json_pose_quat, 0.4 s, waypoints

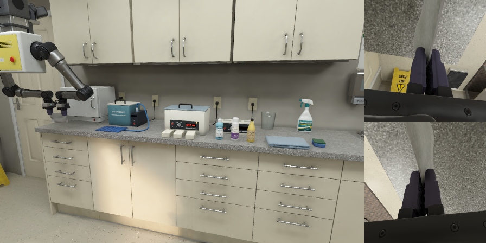R 279 -72 115, 3 0 -100, 100 2 3, 5. L 277 86 115, 3 0 -100, -100 -1 -3, 4. Base. Camera -1219 -1609 459, 94 28 -21, 28 -96 0
{"right": {"position": [0.279, -0.072, 0.115], "rotation": [0.012, 0.701, 0.713, 0.010], "gripper": 0.005}, "left": {"position": [0.277, 0.086, 0.115], "rotation": [0.011, -0.711, 0.703, -0.012], "gripper": 0.004}, "base": [0.000, 0.000, 0.000]}

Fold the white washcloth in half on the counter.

{"right": {"position": [0.283, -0.072, 0.115], "rotation": [-0.001, 0.701, 0.713, 0.000], "gripper": 0.000}, "left": {"position": [0.281, 0.086, 0.115], "rotation": [-0.001, -0.711, 0.704, 0.001], "gripper": 0.000}}
